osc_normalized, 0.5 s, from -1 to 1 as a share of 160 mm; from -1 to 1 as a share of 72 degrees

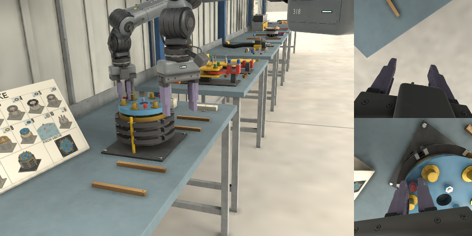R 635 -369 188, -1 0 -100, -100 0 1, 20. L 600 129 273, 0 0 -100, -100 -9 0, 64. Base. Camera 896 901 523, -33 -89 -32, -93 36 -3

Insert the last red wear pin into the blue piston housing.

[-0.024, 0.003, 0.170, 0.000, 0.000, 0.000, -0.38, 0.000, 0.000, 0.000, 0.000, 0.000, 0.000, -0.36, 0.000, 0.000, 0.000]
